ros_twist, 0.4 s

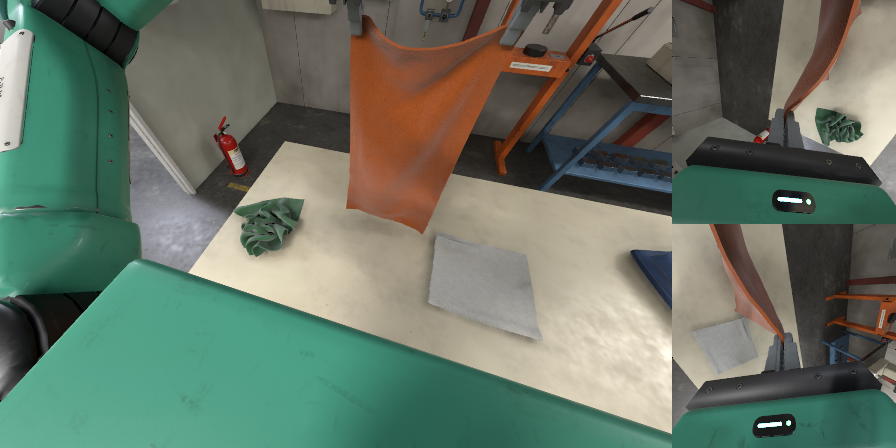R 634 -107 1378, 48 0 -88, 88 -1 48, 3. L 638 142 1370, 48 -1 -88, -88 0 -48, 3. Base. Head 17 54. Camera 126 22 1490, 55 17 -82, 30 -95 0

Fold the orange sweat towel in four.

right_twist: {linear: {x: 0.000, y: 0.000, z: 0.000}, angular: {x: 0.00, y: 0.00, z: 0.00}}
right_gripper: {position: 0.003}
left_twist: {linear: {x: 0.000, y: 0.000, z: 0.000}, angular: {x: 0.00, y: 0.00, z: 0.00}}
left_gripper: {position: 0.003}
cmd_vel: {linear: {x: 0.000, y: 0.000}, angular: {z: 0.000}}
head: {pan: 0.00, tilt: 0.00}
